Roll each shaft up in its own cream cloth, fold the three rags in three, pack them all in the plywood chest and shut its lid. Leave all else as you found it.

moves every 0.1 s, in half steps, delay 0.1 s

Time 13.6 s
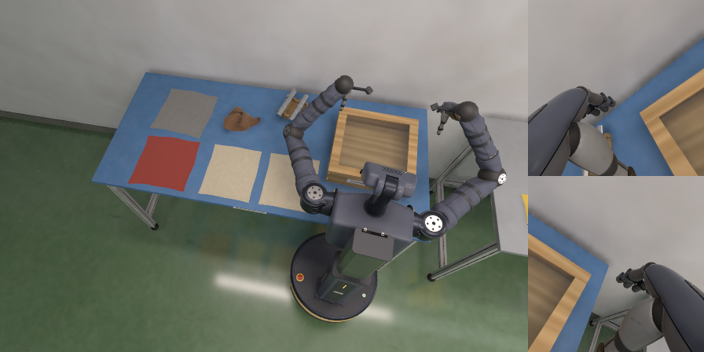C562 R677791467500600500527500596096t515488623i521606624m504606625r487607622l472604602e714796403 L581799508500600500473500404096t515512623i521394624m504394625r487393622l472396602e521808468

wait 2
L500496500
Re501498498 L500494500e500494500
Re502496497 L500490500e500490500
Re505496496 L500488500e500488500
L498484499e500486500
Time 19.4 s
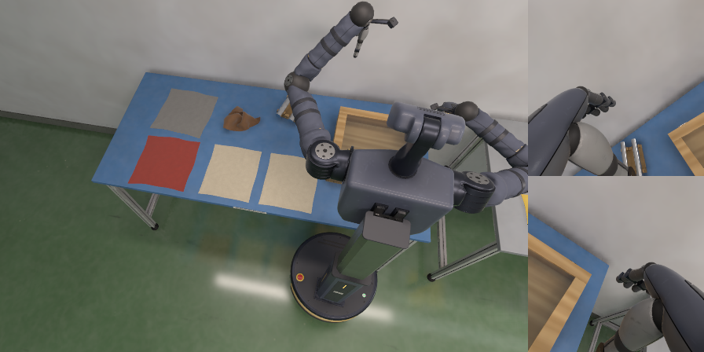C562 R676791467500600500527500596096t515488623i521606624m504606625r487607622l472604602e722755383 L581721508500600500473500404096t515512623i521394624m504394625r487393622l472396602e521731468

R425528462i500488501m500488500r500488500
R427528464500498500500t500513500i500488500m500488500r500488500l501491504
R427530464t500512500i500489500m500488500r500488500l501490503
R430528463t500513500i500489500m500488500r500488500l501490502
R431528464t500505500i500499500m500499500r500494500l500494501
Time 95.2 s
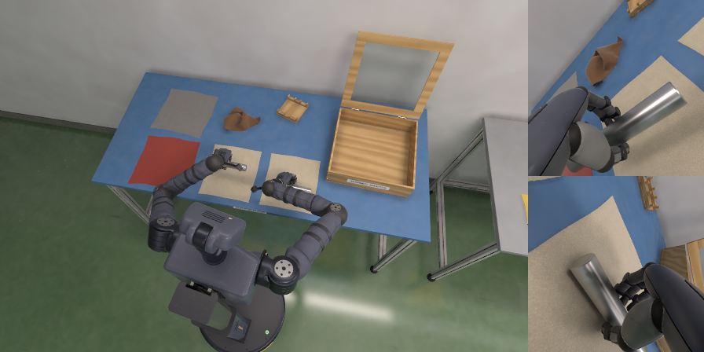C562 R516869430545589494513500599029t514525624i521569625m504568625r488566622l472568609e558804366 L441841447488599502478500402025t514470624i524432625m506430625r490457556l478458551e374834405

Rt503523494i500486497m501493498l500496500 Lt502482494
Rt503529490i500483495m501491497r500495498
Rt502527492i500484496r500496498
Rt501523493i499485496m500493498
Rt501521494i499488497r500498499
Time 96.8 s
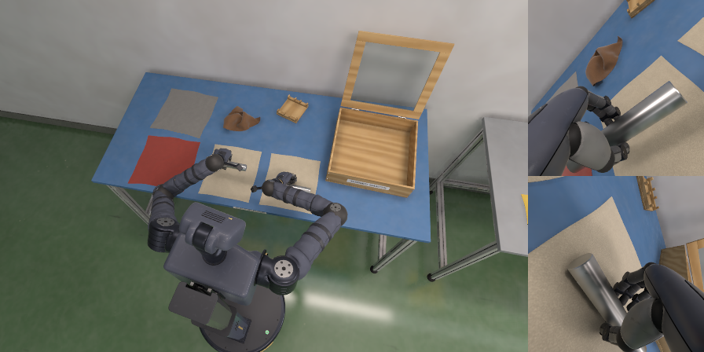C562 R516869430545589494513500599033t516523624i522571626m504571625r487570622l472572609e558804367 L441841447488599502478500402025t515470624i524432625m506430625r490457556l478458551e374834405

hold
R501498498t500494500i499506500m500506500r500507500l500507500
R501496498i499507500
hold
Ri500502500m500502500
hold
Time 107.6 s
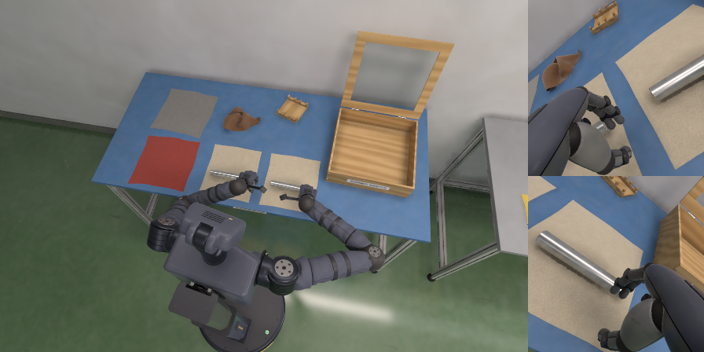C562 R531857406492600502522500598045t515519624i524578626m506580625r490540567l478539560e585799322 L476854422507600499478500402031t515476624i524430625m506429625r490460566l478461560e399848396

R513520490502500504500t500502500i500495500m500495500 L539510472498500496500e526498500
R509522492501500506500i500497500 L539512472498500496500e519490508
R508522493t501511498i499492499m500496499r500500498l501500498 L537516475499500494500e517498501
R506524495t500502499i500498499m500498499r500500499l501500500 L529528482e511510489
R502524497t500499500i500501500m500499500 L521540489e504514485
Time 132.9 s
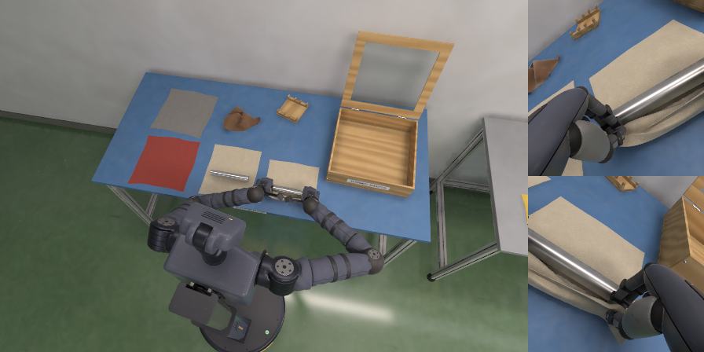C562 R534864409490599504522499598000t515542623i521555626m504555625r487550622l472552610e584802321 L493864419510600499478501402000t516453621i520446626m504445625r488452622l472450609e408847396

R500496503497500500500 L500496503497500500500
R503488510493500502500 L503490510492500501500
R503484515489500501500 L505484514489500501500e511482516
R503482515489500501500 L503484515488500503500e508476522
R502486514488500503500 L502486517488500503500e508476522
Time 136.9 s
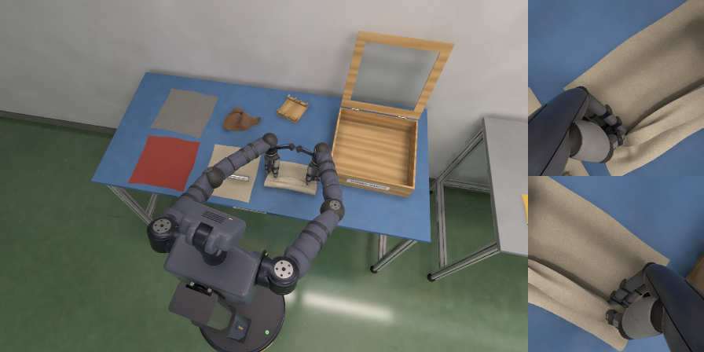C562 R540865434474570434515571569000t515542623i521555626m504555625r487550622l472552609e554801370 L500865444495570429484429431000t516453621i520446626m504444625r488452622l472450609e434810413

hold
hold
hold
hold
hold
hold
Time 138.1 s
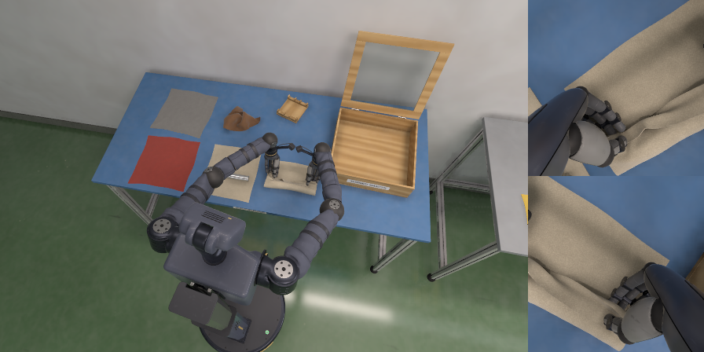C562 R541865434474570434516571569015t515532624i521562625m504563625r488560621l472564609e554801370 L500865444495571429484430431014t515467624i521439625m504438625r487439622l472436609e433810413

Rt500498500 Lt500503500r500497500
Lt500499500
hold
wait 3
R499500504508500499500 L502500504507500498500
R500500510516500495500 L503502510516500495500e472502514
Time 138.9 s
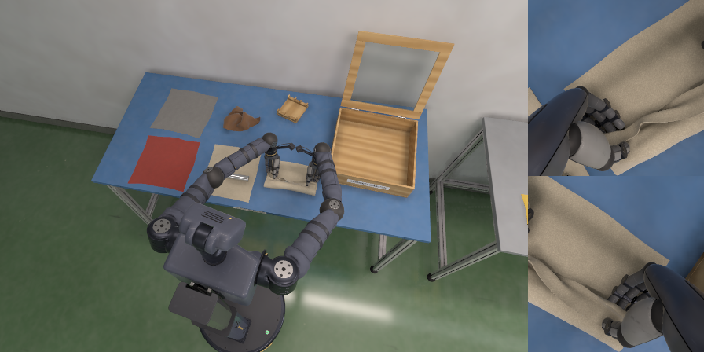C562 R540866434474572436516569571018t515530624i521563625m504563626r488564622l472566610e555801369 L500865445495572431484431429018t515470625i521437625m504436625r487436622l473434609e433810413

R501500511521498493500 L501502511521500496500e466502514
R500500510521498493500 L500502510521498496500e470506512
R500500510519500495500 L500502510519498495500
R503500510521500496500 L501500508519500495500
R502498507521500496500e526492477 L503498510519500495500
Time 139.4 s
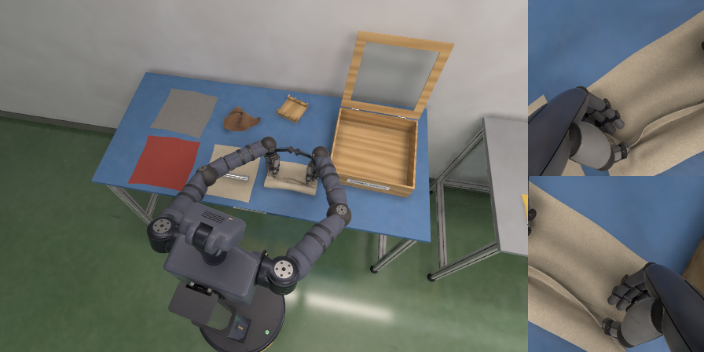C562 R541866438479584451518553583018t515530624i521563625m504563626r488564622l472566610e562801363 L500866448499584446482447417018t515470625i521437625m504436625r487436622l473434609e424812416

R502498507521500496500 L502496507519500495500
R502496507521500496500 L502496507521500496500
R501496506519500495500 L502496507521500496500
R502490504518502496500 L502490504519500495500
R502484501515502497500 L499484502516500495500
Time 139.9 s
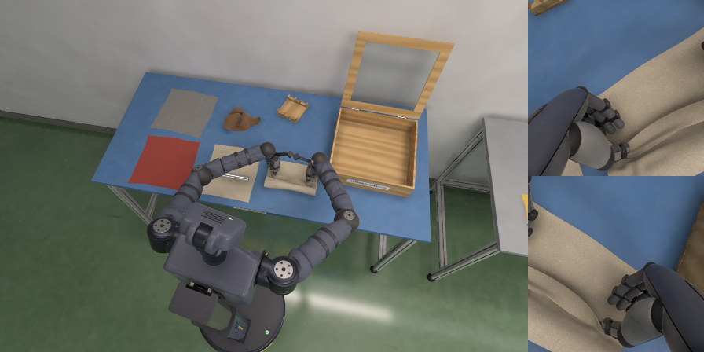C562 R542865440482593467520536591018t515530624i521563625m504563626r488564622l472566610e568799357 L501865451502593463480464409018t515470625i521437625m504436625r487436622l473434609e419813418

R500478500515500497500 L500478500514500495500
R498478499515500497500 L501478498514500495500
R500478497515500497500 L498478499515500497500
R501480498514500495500 L498480499514500498500
R501488498 L500488500
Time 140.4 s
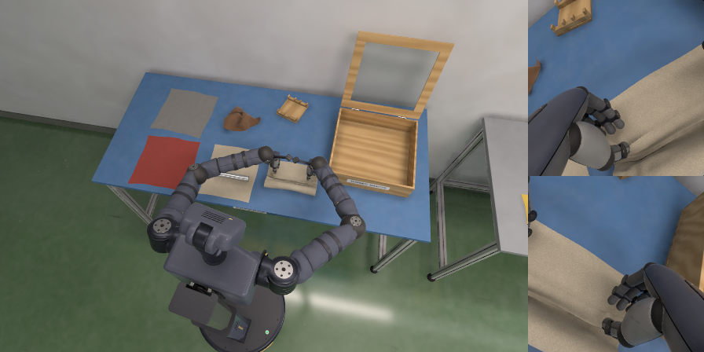C562 R542859441486597481522522595018t515530624i521563625m504563626r488564622l472566610e573798352 L501860451505597477479478405018t515470625i521437625m504436625r487436622l473434609e415812419

R498496499503500500500 L500496500501500498500
hold
L500500500500500500500
R498498499 L497498500500502500500
R491488495507498498500 L486486502504514498500
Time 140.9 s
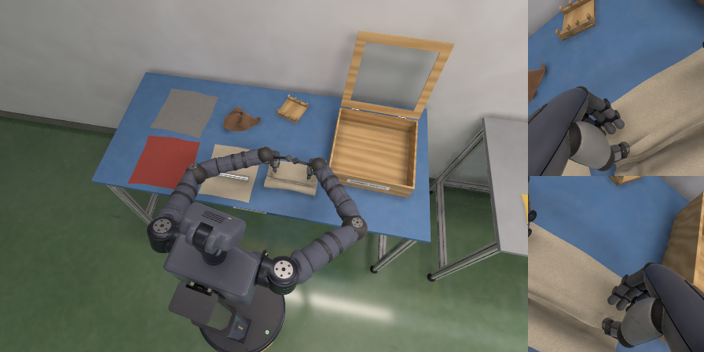C562 R542859441486597482522520595018t515530624i521563625m504563626r488564622l472566610e573797351 L501859451506597477478479405018t515470625i521437625m504436625r487436622l473434609e414812419

R483476492515498494500 L472472504507524498500e455484513
R480470490519500492500 L464466505510530497500
R479472488519500492500 L464470505510530497500
R477476487518500494500 L465478503507530498500
R477480484518500494500 L468486503507530498500
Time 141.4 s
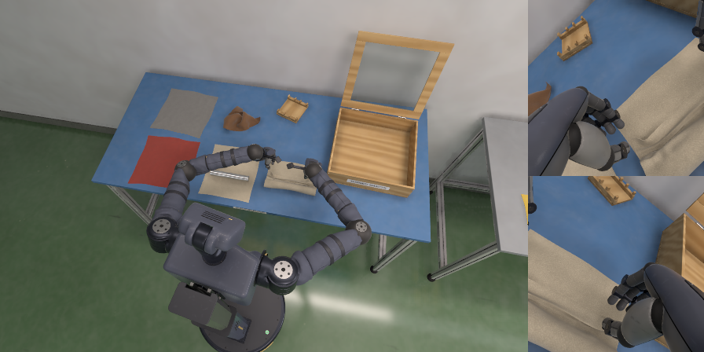C562 R537852438492600499522503598018t515530624i521563625m504563626r488564622l472566610e577796346 L492852452503599484454487412018t515470625i521437625m504436625r487436622l473434609e400809421

R473488479516500492500 L466492501507532498500
R468492475516500492500 L464494500508532499500
R467494474516500492500 L463494502507530501500
R468496473516500492500e503506490 L466494501506530499500
R468496473515502494500e503504492 L466494501507530498500
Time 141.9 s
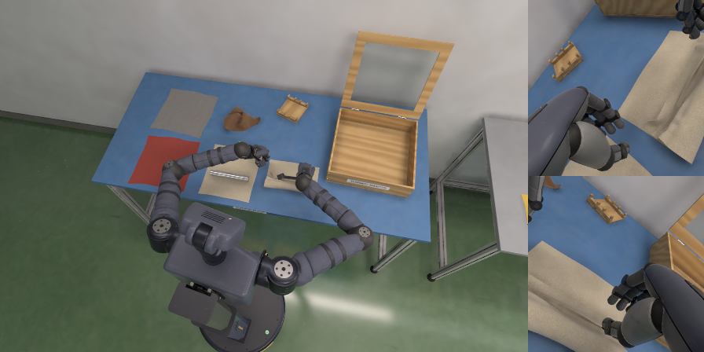C562 R529849432499599515522486597018t515530624i521563625m504563626r488564622l472566610e578798341 L483850453500600491430493429018t515470625i521437625m504436625r487436622l473434609e388809421

R467496474515502494500 L464494500507530498500
R467496474515500494500 L464494500507530498500
R467498474516500492500 L464494500507530498500
R467498474515500491500 L464494500507530501500
R470498477513500493500 L468494503507528501500e465488493
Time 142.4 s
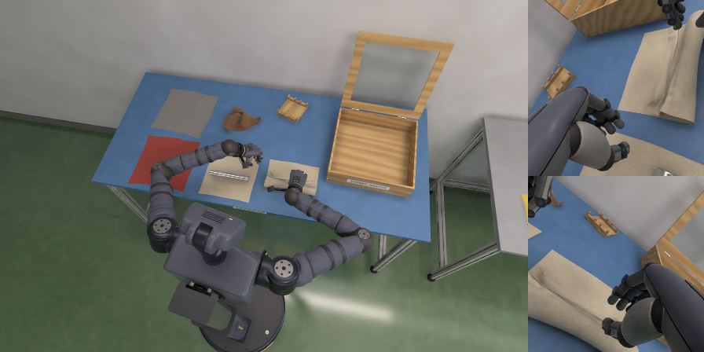C562 R520848426506595529521470593018t515530624i521563625m504563626r488564622l472566610e578802341 L473848453499600498412499452018t515470625i521437625m504436625r487436622l473434609e376808419

R483498486508500496500 L480496502504518498500
R494500495503500500500
hold
hold
hold
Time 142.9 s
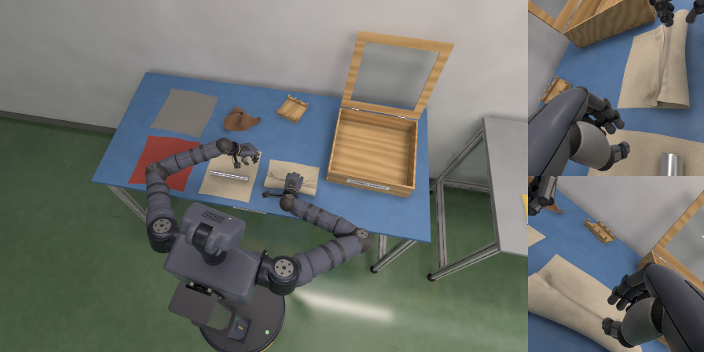C562 R518848424507594533521466592018t515530624i521563625m504563626r488564622l472566610e578803341 L471848453500600500409500459018t515470625i521437625m504436625r487436622l473434609e373807418

R500498500
hold
R500496500
hold
hold
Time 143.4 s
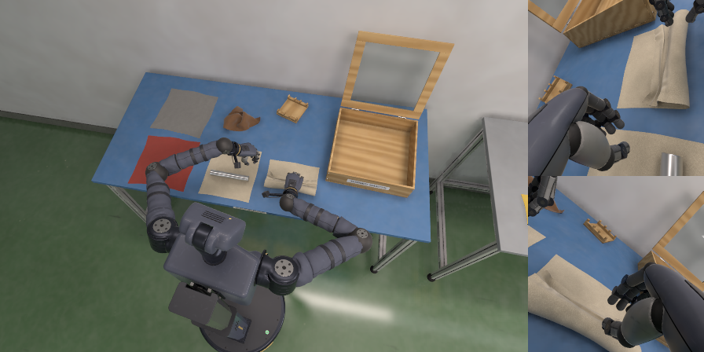C562 R518848424507594533521466592018t515530624i521563625m504563626r488564622l472566610e578803341 L471848453500600500409500459018t515470625i521437625m504436625r487436622l473434609e373807418

hold
Rt504502500i500505501m500501500
Rt527513497i501526501m500512504r499506501l500501500
Rt545531485i504555491m500544503r498527503l496511500
Rt546548469i504562480m500571490r496556495l493524497
Rt522556458i504553472m501568479r496566481l488547483
Rt496546463i502527481r497553473l491544477
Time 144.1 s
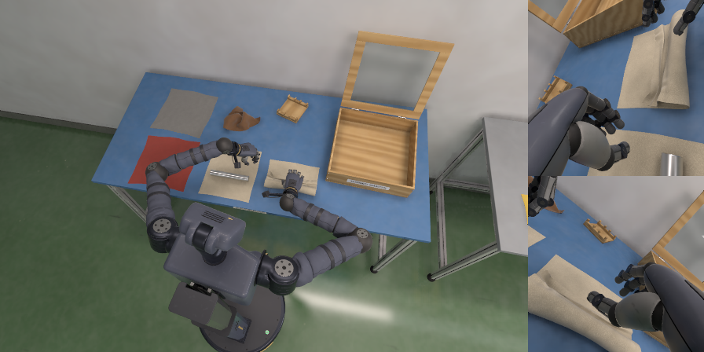C562 R518848424507594533521466592038t560557612i524614619m503605630r485591625l468577609e578803341 L471848453500600500409500459018t515470625i521437625m504436625r487436622l473434609e373807418

Rt488527478i501512489m501516488r499524482
Rt490511493i501504495m500509491r500511490l500511490
Rt495504498m500507492r500504496l500504496
R499512502504500498500
R495530504510500497500t496502500
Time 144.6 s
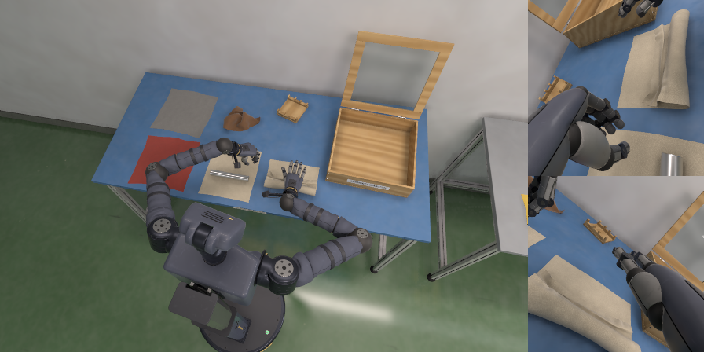C562 R518848424507594534521466592030t557603575i527643597m504652603r483645598l460622586e577804341 L471848453500600500409500459018t515470625i521437625m504436625r487436622l473434609e373807418

R491544505512500497500t497501499m500501499r500499500
R489548507515500497500t499501499r500499500
R489546507515500497500t497501500r500499500e486534505
R489546507515500497500t500501500r499504494
R489546507515500497500t499500500
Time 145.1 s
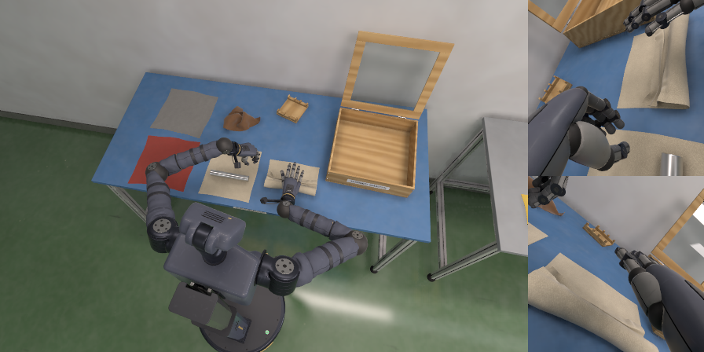C562 R516859426510589545520454587029t554605575i527643597m504653602r483639605l460622586e574814341 L471848453500600500409500459018t515470625i521437625m504436625r487436622l473434609e373807418

R492548507514500495500t501500500
R494548505512500497500t501500500
R496548502t502499500e485526503
R497548500t501500500r500503496 L498500499
R499546502
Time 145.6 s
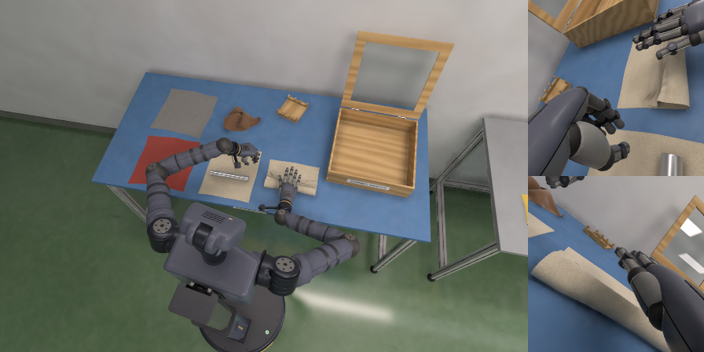C562 R514872428512584553518445582030t557603574i527643597m504653602r482642601l460622586e570823341 L471848453500600500409500459018t515470625i521437625m504436625r487436622l473434609e373807418

R500536500t500501500
R501516498
hold
Rt498501500
Rt499501500
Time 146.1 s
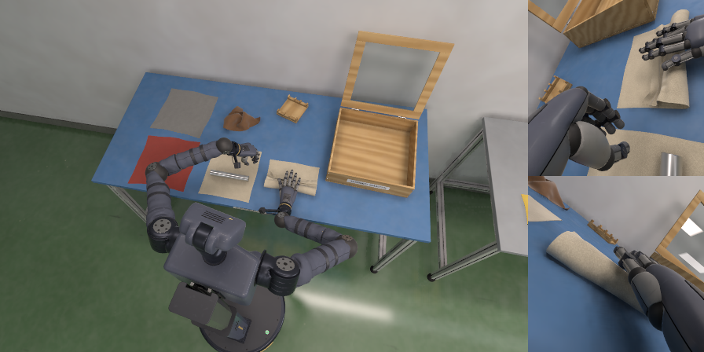C562 R514878428512584553518445582030t557603574i527643597m504653602r483642601l460622586e569825341 L470848453500600500409500459018t515470625i521437625m504436625r487436622l473434609e373807418

R500500500t499501500
R500502500
R500506500t501499500
Rt499500501
R500504500t500500501
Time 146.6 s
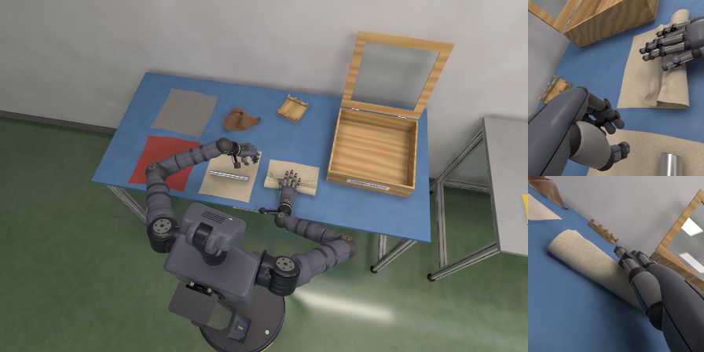C562 R514879428512584553518445582030t558603574i527643597m504653602r483642601l460622586e568825341 L470848453500600500409500459018t515470625i521437625m504436625r487436622l473434609e373807418

R500506500t499501500
R500506500
R500504500t501500500
R500504500
R500506500
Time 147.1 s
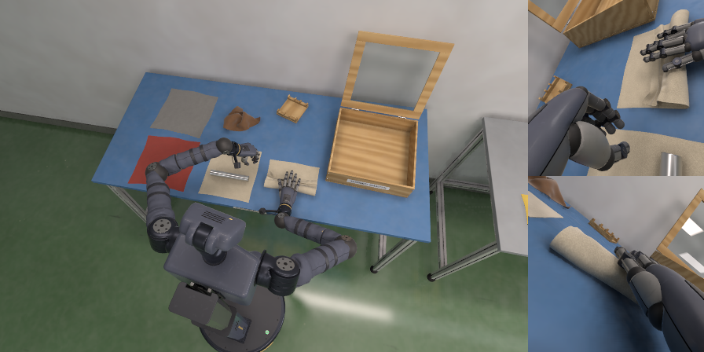C562 R514880428512584554518445582030t557604574i527643597m504653602r483642601l460622586e568826341 L470848453500600500409500459018t515470625i521437625m504436625r487436622l473434609e373807418

R500508500t499500501
R500508500t498500501
hold
Rt500499502
Rt500499502
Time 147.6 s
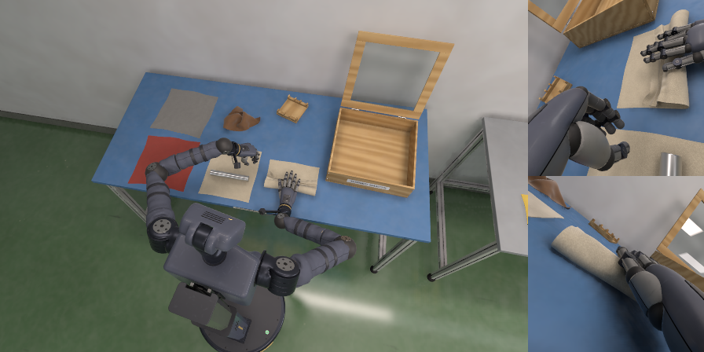C562 R514881428511583554518445581028t555605573i527643597m504653602r483642601l460622586e568826340 L470848453500600500409500459018t515470625i521437625m504436625r487436622l473434609e373807418

Rt500498502
Rt500498503
hold
hold
hold
Rt501498503
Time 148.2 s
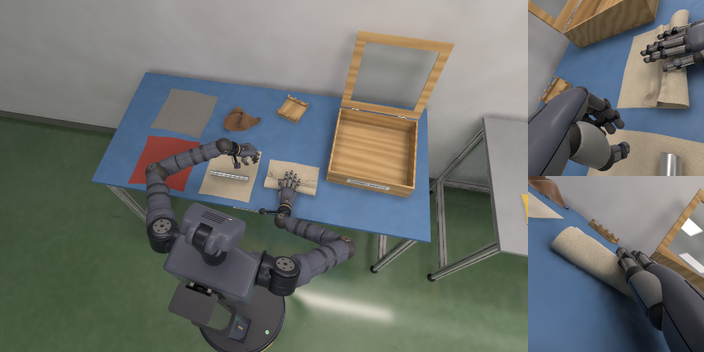C562 R514881428511583554519445581029t554604574i527643597m504653602r483642601l460622586e568826340 L470848453500600500409500459018t515470625i521437625m504436625r487436622l473434609e373807418

Rt502498503
hold
hold
R501508493t502498503
R498506486
R498506480t503497502
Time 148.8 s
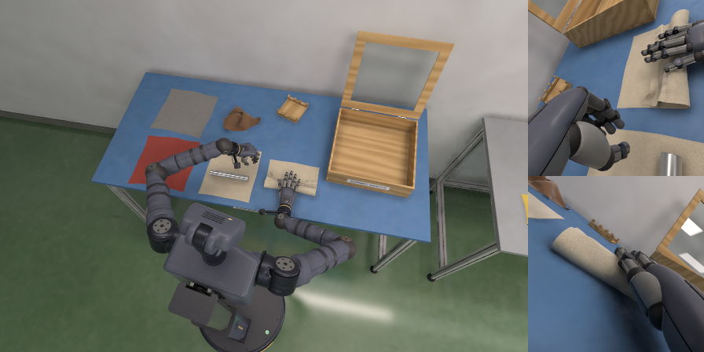C562 R513880427511583554519445581030t556604575i527643597m504653602r483642601l460622586e568827340 L470848453500600500409500459018t515470625i521437625m504436625r487436622l473434609e373807418

R498508480t500498502
R496508482t501498502
R496508482
R498508480
R498508480
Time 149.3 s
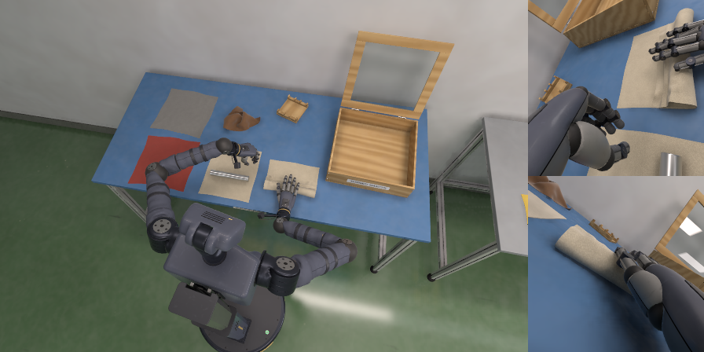C562 R512881422511583554519445581030t556603574i527643597m504653602r483642601l460622586e569828337 L470848453500600500409500459018t515470625i521437625m504436625r487436622l473434609e373807418

R498508480
R496506482t500499502
R496506482r500499500
R495506481t499500500r500500499
R495504481t499501500r500500499
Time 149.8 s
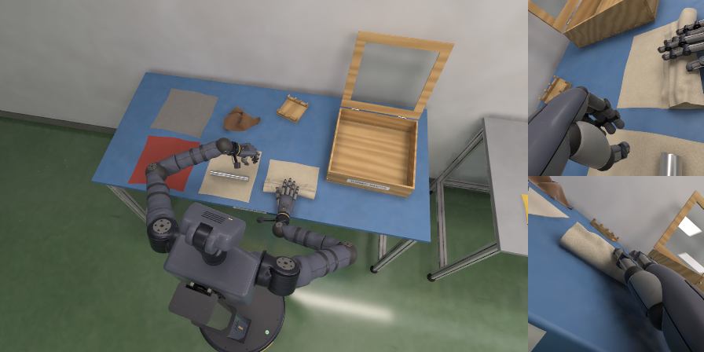C562 R511881417512583554518445581031t556602576i527643597m504653602r483643600l460622586e569829335 L470848453500600500409500459018t515470625i521437625m504436625r487436622l473434609e373807418

R496506479t499502498r500500498
R498508480r500501497
R498508480r500501496
R495506481t501500500r499501496
R496504482r499502494
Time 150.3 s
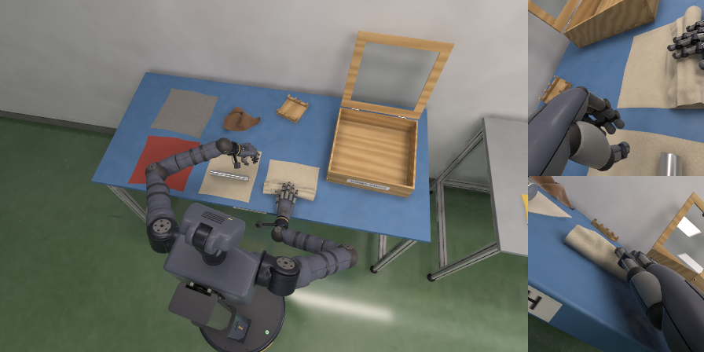C562 R510882412512583554518445581030t556604574i527643597m504653602r483644598l460624584e569830332 L470848453500600500409500459018t515470625i521437625m504436625r487436622l473434609e373807418

R496504482r500501499
R495504481r500499503
R495506481t499501500r500499503
R497506485l501499501
R499506489i500498502
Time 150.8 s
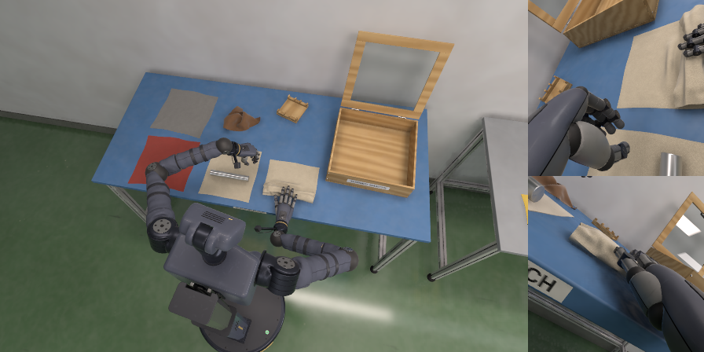C562 R509882407512583554518445581031t557604574i527645594m504653602r482646596l460623585e570831330 L470848453500600500409500459018t515470625i521437625m504436625r487436622l473434609e373807418

Rt498501500i500497503r500498502
Rt501500500i499497504r500498503
Rt501500500i499497505l499501500
Ri499496505r500497504
Rt501500500i499495506
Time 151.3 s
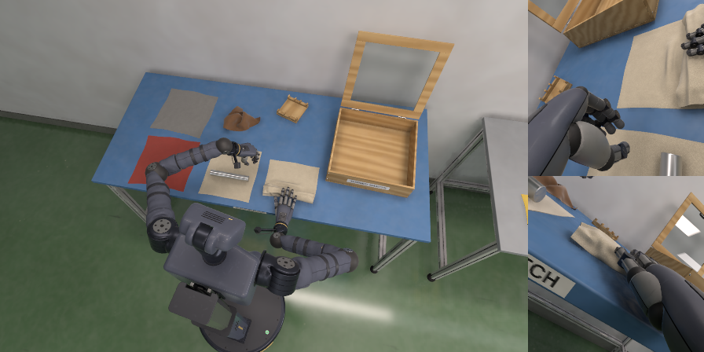C562 R509883406512583554518444581031t557604574i527646594m504653602r482647595l460623585e570831329 L470848453500600500409500459018t515470625i521437625m504436625r487436622l473434609e373807418

Ri500495506r500496505
Ri500495506l500500499
hold
R502504501494500501500t499500500i500494506r501496504l501500500
R502500501485500503500r501496504
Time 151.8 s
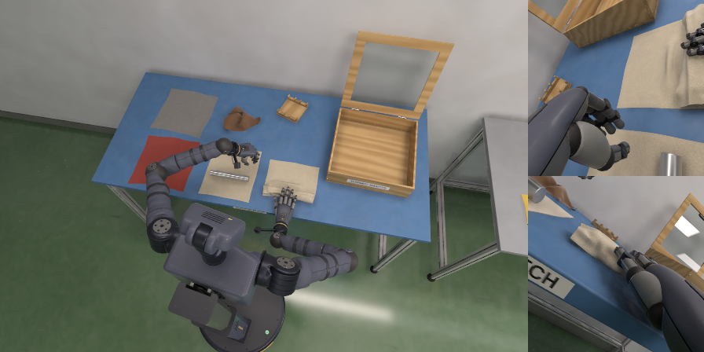C562 R509882407512583554518445581030t557604574i527644596m504653602r482646597l460623585e570831329 L470848453500600500409500459018t515470625i521437625m504436625r487436622l473434609e373807418

R502496501478500506500r501496504l500500501
R502498501475500506500
R502500501472500506500i500494506
R500500500472500506500l500501499
R501500498472500506500i499494507l500501498
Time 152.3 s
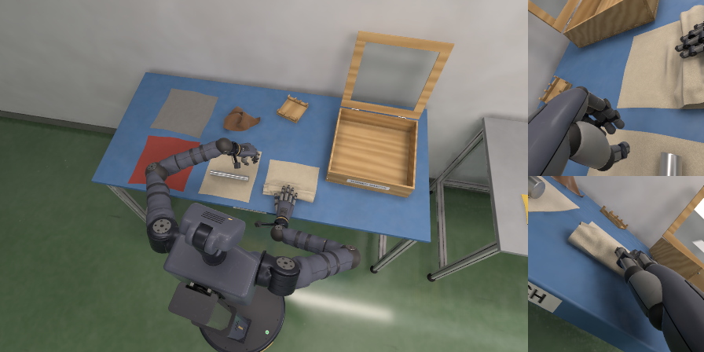C562 R509880407509592538520461590030t556604574i527645595m504653602r483645597l460624585e572827332 L470848453500600500409500459018t515470625i521437625m504436625r487436622l473434609e373807418

R500502500472500506500i499493508r500496505 L502500501
R500502503471500508500
R500502503471500508500
R502506504474500508500i500493508r500495505
R504512508479500507500i500493508r500495505l499500499
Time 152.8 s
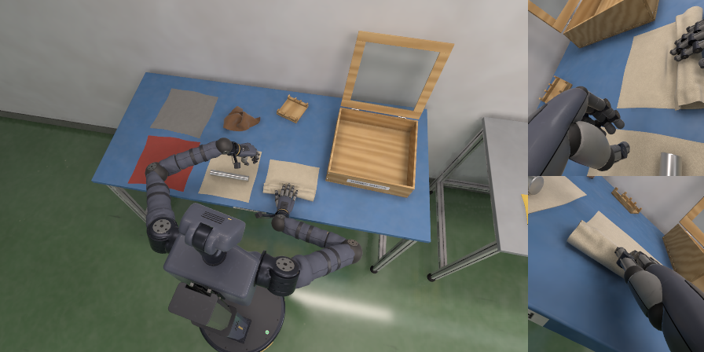C562 R509877408505598520522479595030t556604574i526643597m504653602r483645598l460625583e572822337 L470848453500600500409500459018t515470625i521437625m504436625r487436622l473434609e373807418

R504514511
R504514511l499499500
R505514509r500498502l500499500
R504514505i501495505r500499501l499500498
Rr500501500l499500498
